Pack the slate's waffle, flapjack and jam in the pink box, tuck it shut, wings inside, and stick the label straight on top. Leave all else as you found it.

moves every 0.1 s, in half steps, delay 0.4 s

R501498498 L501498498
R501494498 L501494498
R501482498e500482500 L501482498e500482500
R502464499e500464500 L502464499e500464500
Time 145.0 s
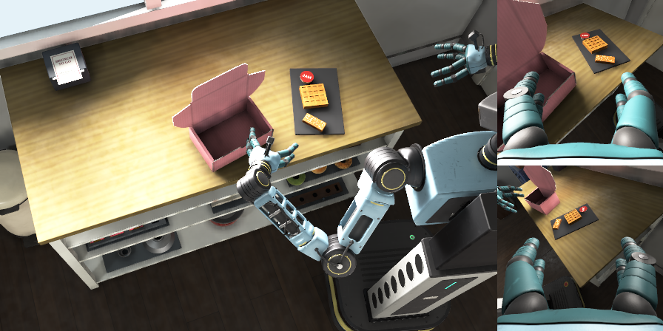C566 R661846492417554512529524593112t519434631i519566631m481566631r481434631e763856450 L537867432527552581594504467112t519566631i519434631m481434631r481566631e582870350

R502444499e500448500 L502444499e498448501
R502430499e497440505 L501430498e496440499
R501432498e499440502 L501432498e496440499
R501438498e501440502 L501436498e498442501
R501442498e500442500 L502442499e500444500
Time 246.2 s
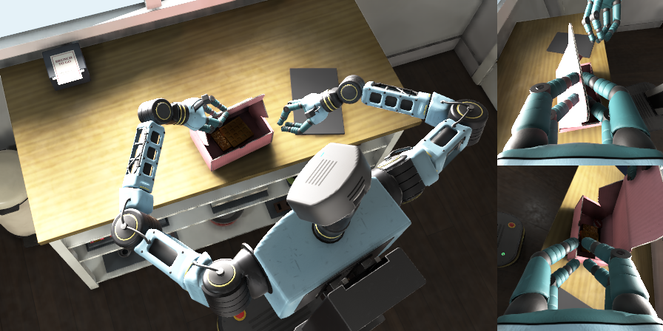C566 R548861447426566486448457574002t519491631i519510631m481512631r481492631e656810421 L500847443573559534534512407000t519507630i519493630m481493631r481506631e454822348

R526488532465536488500
R526488530467534487500
R523490527471530488500
R516492520476522490500
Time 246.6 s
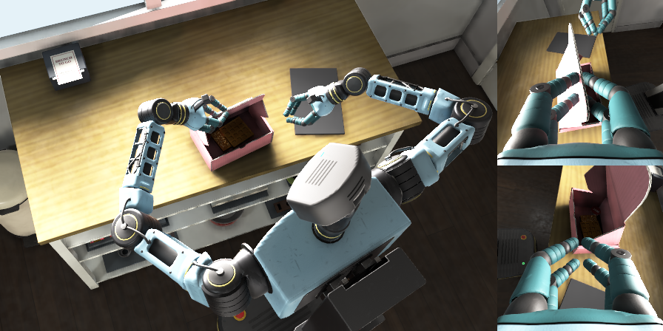C566 R552859452428568488462476589002t519491631i519510631m481512631r481492631e657806421 L500847443573559534534512407000t519507630i519493630m481493631r481506631e454822348

R510496514486516494500
R506496507
R502498501498504499500
hold
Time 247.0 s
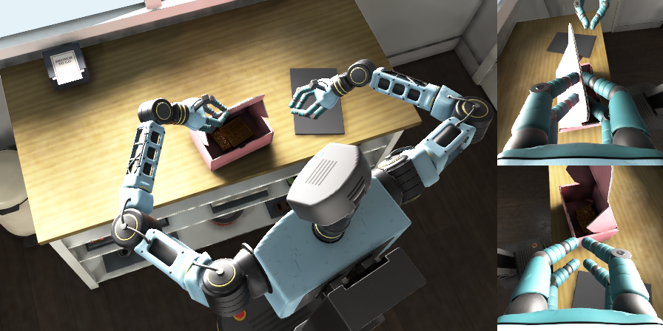C566 R556858457430571488478495597002t519491631i519510631m481512631r481492631e657805421 L500847443573559534534512407000t519507630i519493630m481493631r481506631e454822348

hold
hold
hold
hold
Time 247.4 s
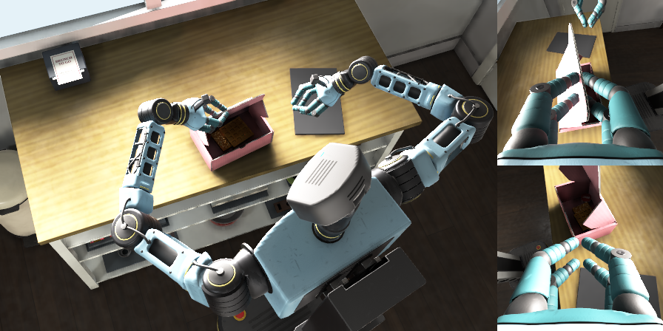C566 R557857459431571488483500599002t519491631i519510631m481512631r481492631e657805421 L500847443573559534534512407000t519507630i519493630m481493631r481506631e454822348

R499498498
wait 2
R496498501t500488500i500512500m500509500r500487500 L504502493502500501500
R493498506498500501500t500476500i500524500m500521500r500475500 L507508488507500504500
R488498514496500499500t500467500i500534500m500532500r500465500 L513516475517500509500
R482498522494500500500t500474500 L519526465525500513500
R478500530492500500500 L523534458530500518500
R473500535492500500500 L524542455533500519500
R471500536492500500500 L524546455535500521500e481522435
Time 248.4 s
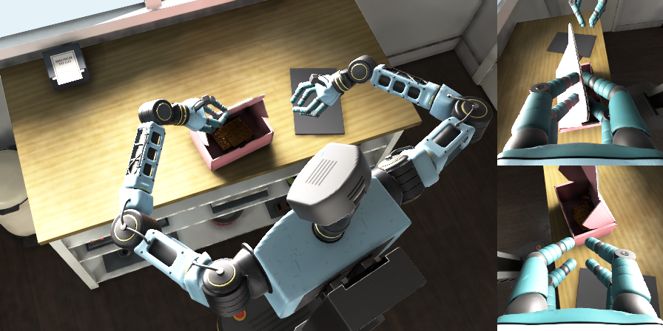C566 R557857459431571488483501599022t519480631i519519632m481520631r481482632e656806421 L500847442572560535533514407000t519507630i519493630m481493631r481506631e453823347

R469500534492502500500 L523550458537500520500e485522436
R466500533491502498500 L521552460538500522500
R463502530491502498500 L522554462538502522500
R462504526491500498500 L520556463538502522500
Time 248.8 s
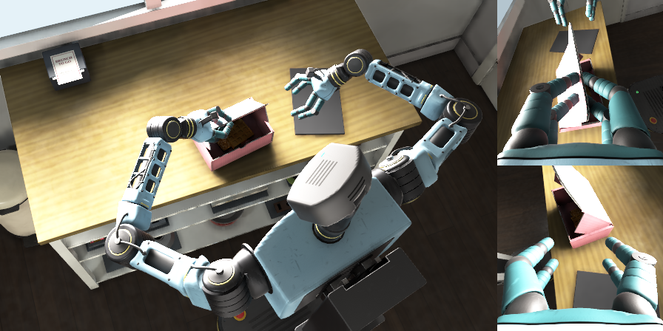C566 R554857464431570485483505598073t519455631i519544632m481545631r481456631e652813424 L503852437567560544532531410000t519507630i519493630m481493631r481506631e450826338

R461504524490500501500e447520526 L519558467537502520500
R460504520490502501500e447518524 L516560470537500520500
R457504517490502501500e448516522 L515562473535500521500
R457506515491502498500 L512562476535500521500
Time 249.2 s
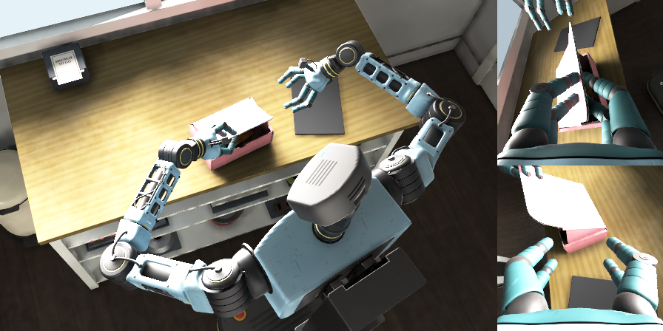C566 R549857469431570481483510598074t519454631i519545631m481545631r481455631e644820428 L506859431560557556527552419000t519507630i519493630m481493631r481506631e448830328

R456506513491502498500 L511558480533500519500
R456506513492502500500 L508548485527500515500t499484491i501519490m501526485r501475485
R459506510492500500500 L507536488520500511500
R467504510494500500500 L504520493511500507500
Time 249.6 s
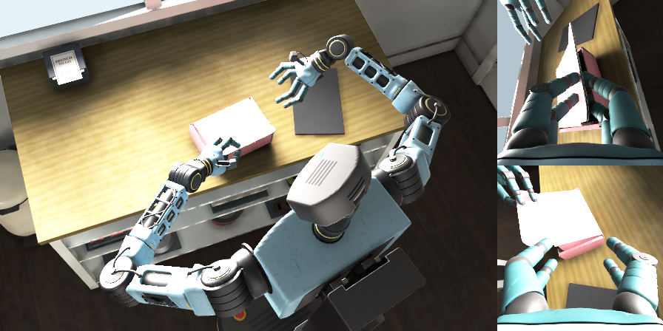C566 R543858473431568477483516597074t519454631i519545631m481545631r481455631e636823432 L509869427553551568519570432000t519507630i519493630m481493631r481506631e448834320

R477502507496500499500
hold
R494500500
hold
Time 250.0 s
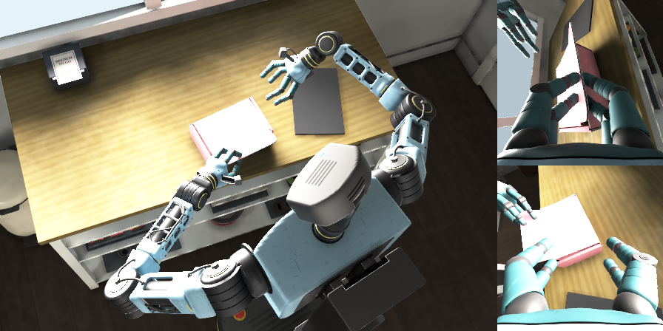C566 R536860475431567474484521596074t519454631i519545631m481545631r481455631e627826435 L510876425549544575512582444000t518507630i519493630m481492631r481506631e451839315

hold
hold
R489502493 Lt500488494i500515493m500520490r500481489
R476504488498500501500 Lt500496498i500505498m500507497r500493497
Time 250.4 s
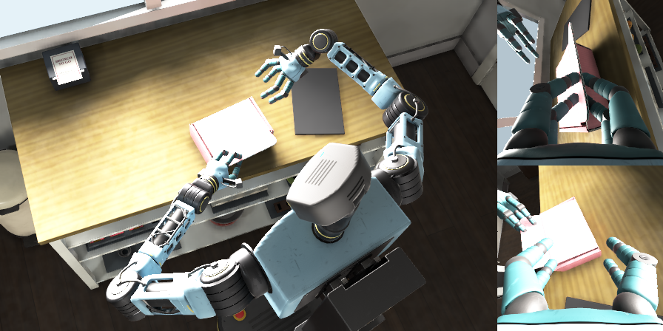C566 R533860476431567472484523596074t519454631i519545631m481545631r481455631e623826436 L510878425548543576511584446000t518507630i519493630m481492631r481506631e452840314

R450512479 Lt500501500i500499500m500499500r500501500
R427518472496502501500 Lt500503500i500497500m500497500r500503500
R408524465496502501500 Lt500504500i500495500m500496500r500505500
R395526463496502501500 Lt500511500i500488500m500488499r500514499
R390526460496502499500 Lt500513500i500490500m500488499r500512500
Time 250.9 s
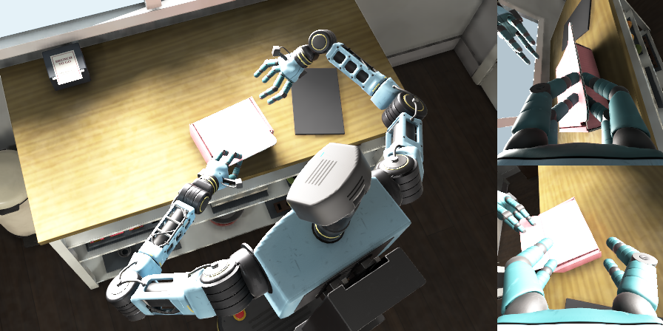C566 R531860476431567472484523596074t519454631i519545631m481545631r481455631e623826436 L510878425548543576511584446000t518507630i519493630m481492631r481506631e452840314

R387526459 L501500498t500508500m500492499r500508500
R393532457496502499500 Lt500502500
R402538458 Lt500498501m500501500
R426550462e435514486 L505498494501500502500
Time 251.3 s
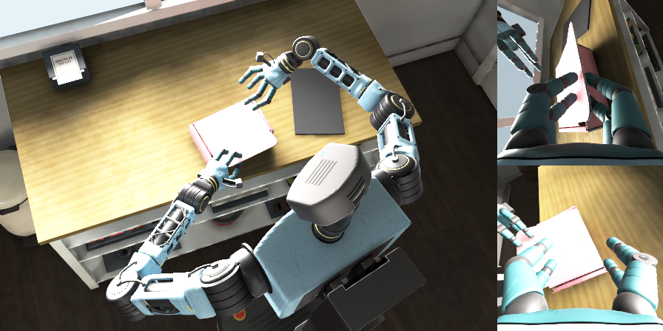C566 R518864472431566471484526595074t519454631i519545631m481545631r481455631e614829437 L510878425548543576511583446010t518513630i519487631m481486632r481512631e452840314

R450560467e456516484 L508498493501500504500m500502500
R476560470e477518486 L519500486500500508500i500500501
R494554473500500500500e492520488 L525500480502498512500m500502500
R501536477 L530500474500498515500m500503500
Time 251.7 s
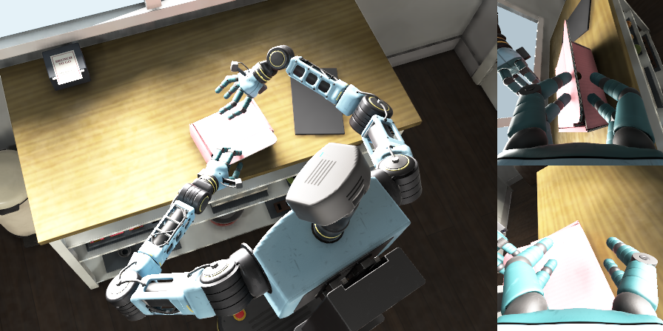C566 R501869465431565469485529595074t519454631i519545631m481545631r481455631e600832436 L510878425548543576511583446024t518521631i519480630m481478631r481520631e452840314

R507520481 L528498475503496516500
L523496479502496514500m500501500
R504504493r500499500 L516498485
L512502490504500505500
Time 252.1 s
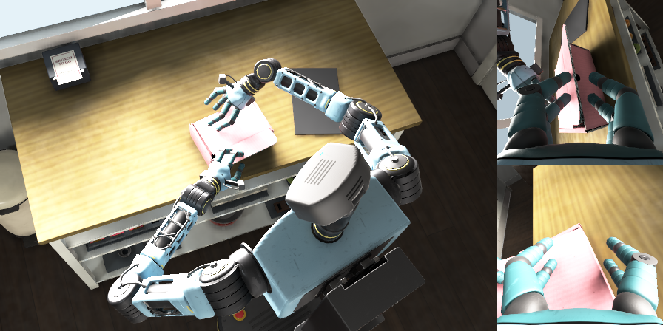C566 R494878461431565469485529595074t519454631i519545631m481545631r481455631e595834433 L512878423547545576508584446023t518520631i519480631m481478631r481520631e453842313

L508506493505502503500
Rr500499500 L511514495506504507500
Rm500498501 L514522498505504511500
L518528503505504515500
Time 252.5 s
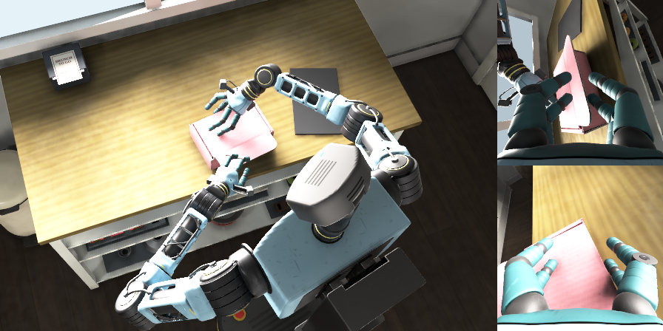C566 R495881459431565469485529595074t519454631i519545631m481546631r481455631e596836433 L516878420542547578502585447023t518520631i519480631m481481631r481520631e457846310

L519532507503504518500
Rm500498500r500499500 L517534509501506518500
L514534511501504516500
L508534512500504515500
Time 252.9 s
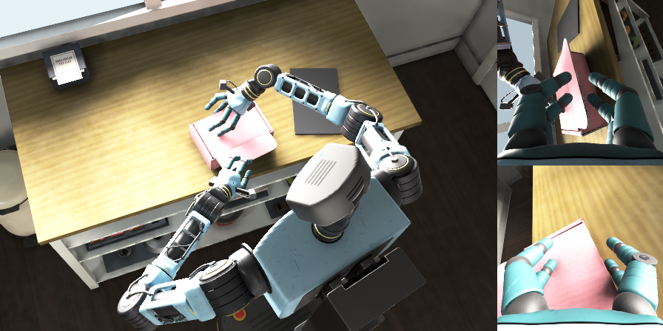C566 R495881459431565469485529594074t519454631i519545631m481547631r481455631e597836433 L517880419541547578499586449023t518520631i519480631m481480631r481520631e458848309

Rm500497500 L504536513500502513500
L501536516499502511500
Rr500501500 L497536520498502509500
L494534523498502507500m500503500
